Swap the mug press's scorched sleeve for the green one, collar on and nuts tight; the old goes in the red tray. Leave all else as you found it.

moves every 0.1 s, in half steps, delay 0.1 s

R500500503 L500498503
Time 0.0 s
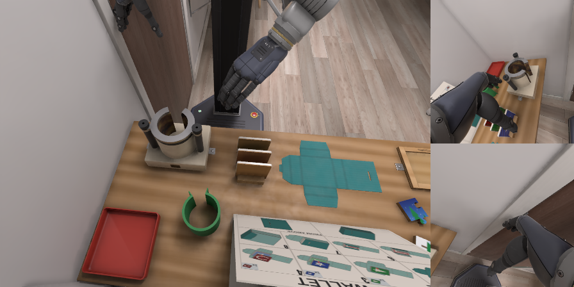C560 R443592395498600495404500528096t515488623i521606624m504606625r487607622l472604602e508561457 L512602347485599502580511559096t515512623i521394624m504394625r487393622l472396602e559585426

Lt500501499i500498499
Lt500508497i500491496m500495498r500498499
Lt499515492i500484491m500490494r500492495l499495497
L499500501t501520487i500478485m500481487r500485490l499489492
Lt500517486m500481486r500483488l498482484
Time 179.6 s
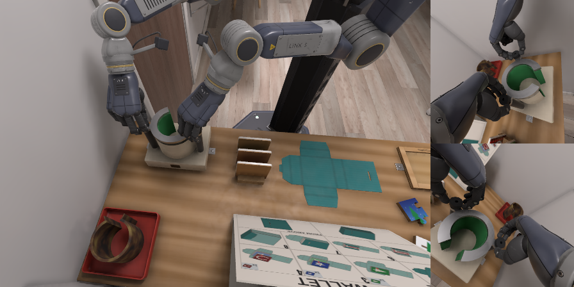C560 R447618333500600500505500400023t515528624i524565625m506566625r490540566l479540559e493571417 L483618330500600500584500554026t515473624i521433625m504432625r488433622l472431609e581582362

R504498499500570500500t502521493e555528503 L504500502500570500500t502474491i499514496m500508498e501498469
R503498497500590500500t502514496i499493498m500493497r500500497e578528484 L504500499500590500500t503468487i499518494m500509497e495492450
R503498497501596501500t502510497i499495499m500495498r500500497l501501498e582518470 L504500499501596501500t503472488i499517494m500507497
R501498499501598501500t502506499i499498500m500497499l501501498e574504456 L504498499501598501500t502476491i500516495r500502500l500502500
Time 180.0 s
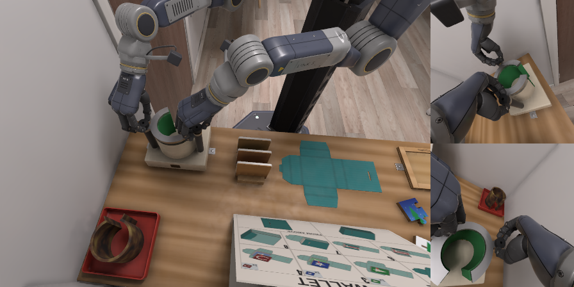C560 R447618333501600500449500414020t514530624i524564625m506565625r491540562l479540556e505577417 L484618330500600499600500499020t516469623i521434625m504435625r488438622l472436609e581581356

R500500500501598501500t502504499i499499499m500498499r499500497l500501498e563490444 L503498497500598500500t501481493i500513496m501507498
R501500499501598501500t502502499i499499499m500499499l500500498 L501498499501598499500t500486496i500511497m501505499
R503500500501588501500t501502500i499500500m499500500r499501499l500500499 L503498500501590499500t500490497i499508498m501504499
R501498501501574501500t501504499i500499500m500499500 L503498500500574500500t500493498i499507498m500503499
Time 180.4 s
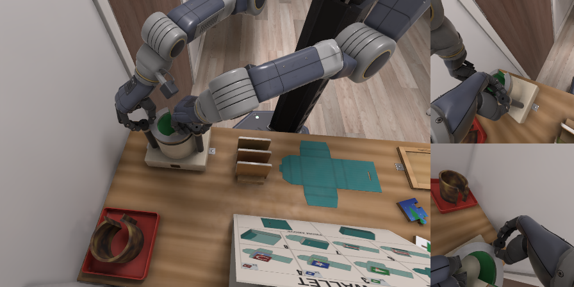C560 R447618333500600499405500470022t515528624i524565625m507566625r490540559l479540553e518576407 L484618329500600500573500432020t516469623i522434625m504434625r488439622l472438609e570575344

R501498501501550501500t502509498i499496499m500497499 L503498500500548500500t500495499i499505499
R503498500501522501500t502516496i499493498m500494498r500501499 L504498502501520499500t500497499i500505499m500502499
Rt502514496i499495499r500501498l500501499 Lt499496499i500507499m500503499
Rt502514496i499494498l500501498 L504498502500500500500t500494499
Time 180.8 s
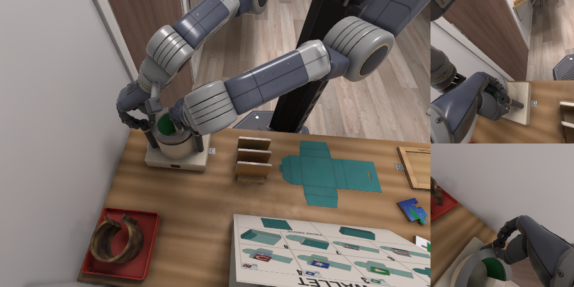C560 R447618333500600499400500500021t515529624i523564625m506565625r490541558l478541553e518572400 L484618329500600500550500413022t515471624i521434625m504434625r488439622l472438609e562567338

R501498501t502512497i499494499r500501498 Lt500492498m500504499
Rt502510498i499495499 Lt501493498
R501498501500488500500t501505499i500498499m500498499 L503500500499486499500t500497499i500503499m500502499
R501498501500468500500t500500499i500501500m500501500r500500501l500500501 L501500501499468499500t500501500i500500499m500499500
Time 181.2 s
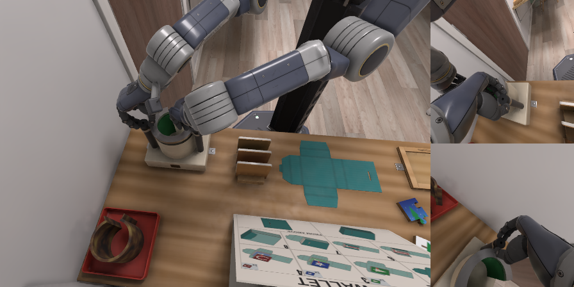C560 R447618333500600500400500496021t515528624i523564625m506565625r490542557l478542551e518572401 L484618329500600500553500415022t515470624i521434626m503434625r488440622l472438609e563568338

R503500500500442500500t500499500i500502500m500502500 L503500503500442500500t500502500i500498500m500498500r500498500l500498500
R501498501500416500500t499498500i500503500m500503500e487524548 L501500501500416500500t501503500i500497500m500497500r500496500l500496500
R501498504500402500500t499498500m500502500e462522560 L501500501499402499500m500497500
R503498503499398499500e439512557 L500498503499398499500t500502500
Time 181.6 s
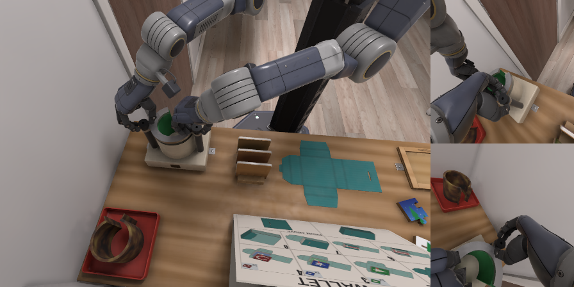C560 R447618333500600501414500450026t515526624i523567625m506567625r490542558l478542552e517576408 L484618329500600500587500450027t515473624i522431626m503431625r488437622l472435609e571575345

R503500503499398499500i500501500m500501500r500499500e425498548 L498498504499400501500m501500500
R500500503499400499500i500501500m500501500r500500502l501499502e417484534 L497498503499402501500t500501500i499500500m500501500e522516564
R500500503499406499500t500499500i500501500r500499505l501498503 L499500501500406500500r500498500l500497500e502508564
R500500506499418499500i500501500l500499502 L500502503500418500500t500501501r500494500l500494500
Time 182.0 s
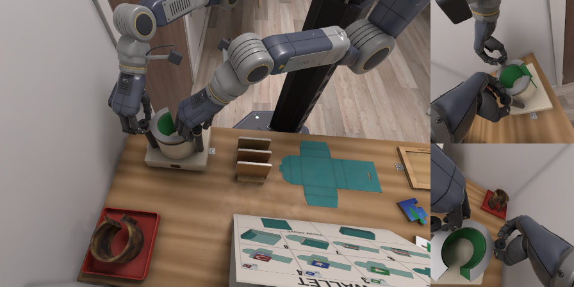C560 R447618333499600501473501404028t515526624i524568625m506569625r490542559l478541553e502576419 L484618329500600500597500524029t515474624i521430626m504431625r488436622l472434609e581581358

R503498503499436499500r500500503l501498503 L501498501499436501500t500501501
R501496501499466499500m500501500r500500502l501499503 L501498501499466499500t500501501m500499500
Rr500500502l501499503
Rr500500502 L503500503500500500500
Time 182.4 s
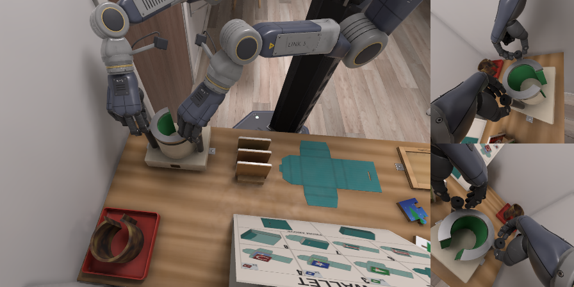C560 R447618333500600500511500401029t515525624i524569625m506570625r490541564l479539558e493571416 L483618329500600500581500559031t514475625i521430626m503430625r488430622l472428609e580582364

Rr500500502l500500502
hold
Rt500504500i500496500m500496500r500499501 Lt501496500i500505500m501505500r500505500l500504500
R503500500500502500500 L501498501500502500500t501491498i500505499m501502499
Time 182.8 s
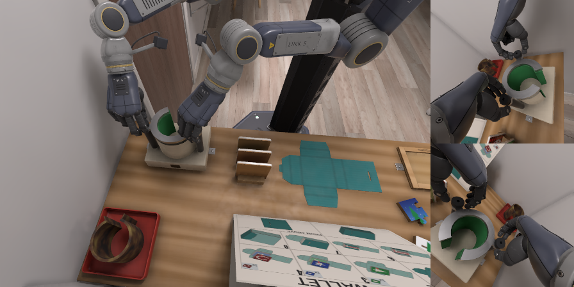C560 R447618333500600500511500401028t515525624i524568625m506569625r490541566l479539559e493571416 L483618330500600500581500559029t515475625i521431626m504431625r488430622l472428609e580582364

R503500500500510500500t500500501i500501500m500500501 L501498501500510500500t500498500i500502500m500501500r500501500l500501500
R503498500500526500500t501513497i499494499m500494498r500500499l500501499 L503498500500526500500t500494499i500504499m500501500r500505500l500506500
R503498500500546500500t503526491i498488496m500489495r500500497l501500497 L503498500500546500500t501488497i500507498m500503499
R504498499500572500500t504531487i498484495m499485493e554528505 L503500500500572500500t502480494i500511497m500505499e503498465
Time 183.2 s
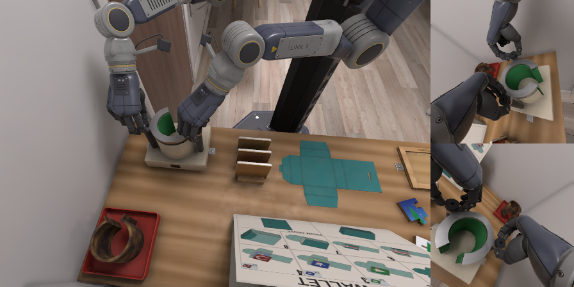C560 R447618333500600500496500400022t515529624i523566625m506566625r490540565l479539559e495572417 L483618330500600500589500546024t515472624i521434625m504433625r488435622l472433609e581582363

R503498497501594501500t504526490i499487496m499488495r500500497l501500497e577526486 L504500499501594501500t501480493e498492436
R503498497501602501500t503523492i499488497m500489497r500500497l500500497e583516466 L506498497501602501500t501483495m500504499r500501500
R500498497501602501500t503519493i499490497m500491497e575502452 L504498499500602500500t501486496i499508498
R501498499501600501500t502516495i498492498m500493498r500500497l500500498e559488443 L501500499500600500500t500489497i499508498m500504499
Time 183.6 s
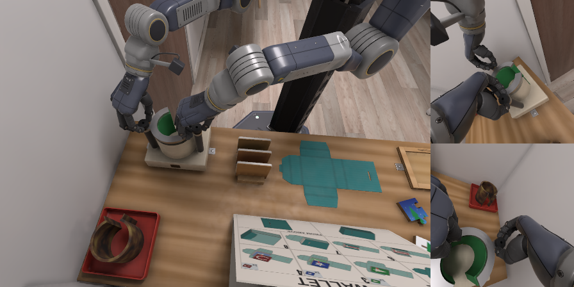C560 R447618333501600500432500426019t514530624i524564625m506565625r490540561l479539555e510577415 L484618330500600499597500478021t515469624i521434625m504434625r488438622l472437609e579580353

R501498499501598501500t502511497i499496499m500496499r500500497l500501498 L501500499503598500500t500493498i499506499m500502499
R501498499501588501500t502507498i499498499m500498499l500501498 L503498500503586500500t499495499i500505499
R500498500501572501500t502505499i500498500m500499500r500501498 L503498500500570500500t499496499i500504499m501501500
R501498501501544501500t502504500i500499500l500501499 L503498500500544500500t499497499i500504499
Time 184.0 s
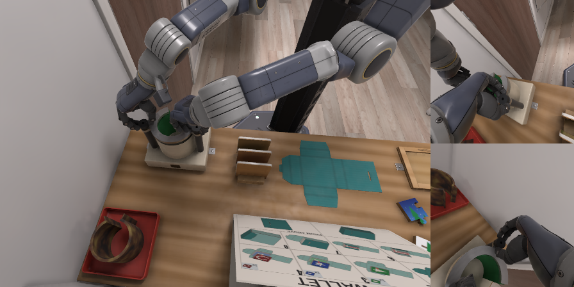C560 R447618333500600499401500487021t514529624i524565625m506565625r490540558l479540553e518574404 L484618329499600500561500421022t516470624i521433626m504434625r488439622l472437609e567571341

Rt502508499i499497500r499502500 Lt499497499
Rt502510498i499497499m500497499r499502499l500501499 Lt499498499i500504499
Rt502507498i499498499m500498499 Lt499496499i500505499
Rt502505498m500499499 Lm500502499
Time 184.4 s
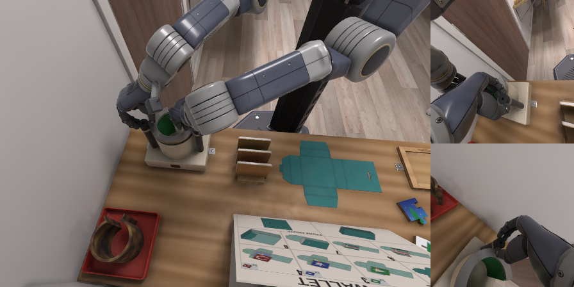C560 R447618333500600500400500500022t514529624i524565625m506565625r490542557l478541552e518571400 L484618329499600500550501414023t515471624i521433626m504433625r488439622l472437609e563567337

R501498501500486500500t501502500i500499500m500499500 L501498501499486499500t500498500i500502500m500501500
R501498501500464500500t500499500i500500501m500501500r500499501l500500501 L501498501499464499500t500501500i500499500m500499500
R501498501500436500500t499498500i500502500m500502500 L503500503500436500500t500502500i500498500m500498500r500498500l500498500
R501498501500412500500t499497500i500503500m500504500e483526552 L503500503500412500500t501503500i500496500m500497500r500496500l500496500
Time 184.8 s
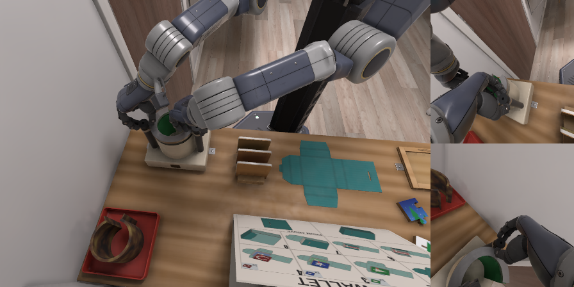C560 R447618333500600500402500480024t515527624i523566626m506566625r490542557l478541552e518573403 L484618329500600500566500425024t515471624i521432626m504432626r488439622l472437609e566570339

R500498503499402499500t499497500i500504500e457522562 L500500503500402500500m500497500
R501500504499398499500e436510557 L500498503500400500500
R503500503497398500500t500499500r500500502l501498502e425496545 L498498504500400500500t500502500i500501500m500501500r500494500l500495500
R501500501499400499500l501499504e418482530 L497498503500402500500m500501500e516514561
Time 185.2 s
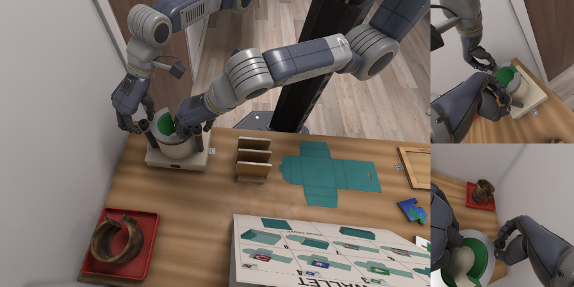C560 R448618333500600501442501418030t514524624i523570626m506570625r490541558l478541552e510578415 L484618329500600500600500491030t516474624i521429626m504429625r488435622l472433609e579580351

R500498503499408499500r501497504l500500503 L499500501497408500500e499506561
R498498504499420499500t501500500r500498504l500500503 L500502503499420499500
R501496501497442497500l500500503 L501498501499442501500
R501496501499472499500r500500502l500500502 L501500501500472500500
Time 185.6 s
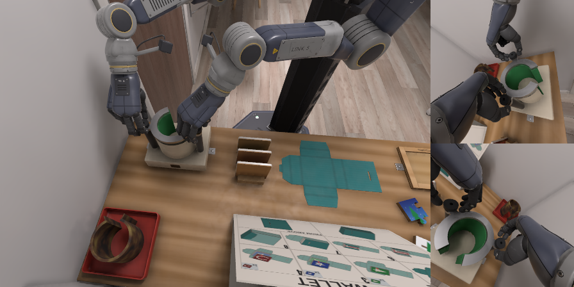C560 R447618333500600500504500400030t515524624i523570626m506570625r490539563l478540556e495572417 L483618329500600500585500553030t515475624i521430626m504430625r488430622l472429609e581582362

Rr500500502l500500502
hold
Rr500501501
Rr500501501l501499501
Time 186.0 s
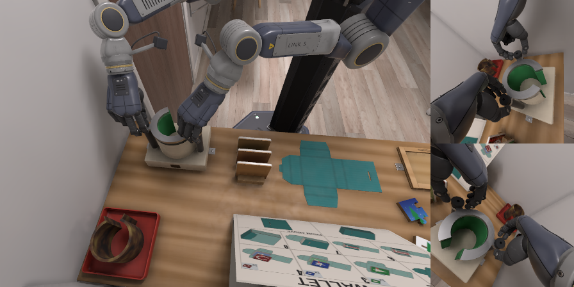C560 R447618333500600500511500401030t515524624i523570626m506570625r490539565l478540559e492570416 L483618330500600500581500559030t515475624i521430626m504430625r488429622l472429609e580582363

Rt500503500i500496500m500497500r500501501 Lt500497501i500505500m500504500r500504500l501504500
R503500500500502500500t500505499i500496499m500498499 L503498500500502500500t500491498i499506498m500503499r500505500
R503500500500506500500t502521494i499489497m500491497r500500498l500500498 L503498500500506500500t500498500i500504500m500503500r500503500l500503500
R504498502500520500500t500502500i500498500m500499500r500500501l500500499 L503500500500520500500t500492498i500505499m500502499r500507500l500506500
R503498500500538500500t501515496i499492498m500494498r500500498l500500499 L503498500499538501500t501486496i500509498m500504499
